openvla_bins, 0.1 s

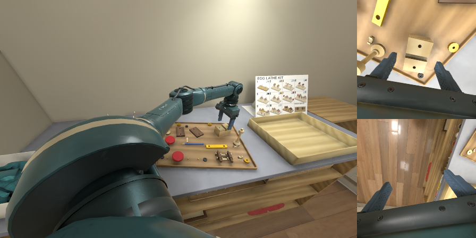R 430 90 152, 0 82 57, -54 -48 69, 110. L 268 24 692, 0 82 57, -31 -54 78, 80. Base. Head 57 34. Camera 494, 0 -83 -56

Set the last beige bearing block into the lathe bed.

128 128 128 128 128 128 255 128 133 132 128 128 128 185 128 128 128 128 128
